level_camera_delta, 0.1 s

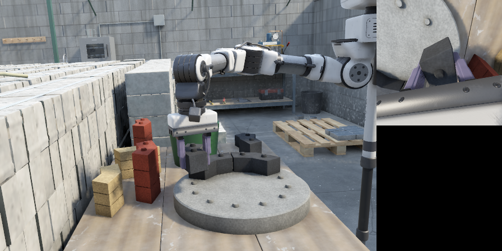R 2 269 803, 1 100 0, -96 0 -29, 50. Base. Camera 389, -1 22 98, 100 5 0

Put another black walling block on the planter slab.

R493497492500500501487 B500500500
